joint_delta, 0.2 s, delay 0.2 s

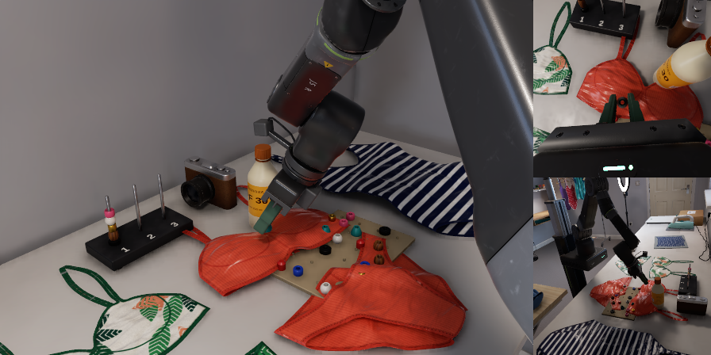R joints 19 54 75 38 36 104, 651 -174 80, 44 24 -87, 48 -88 0, 20. Torso joints 457. Base. Camera 77 274 526, 70 -55 -45, -62 -78 -1

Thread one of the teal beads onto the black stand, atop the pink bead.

R411498446429496669481 B500500500
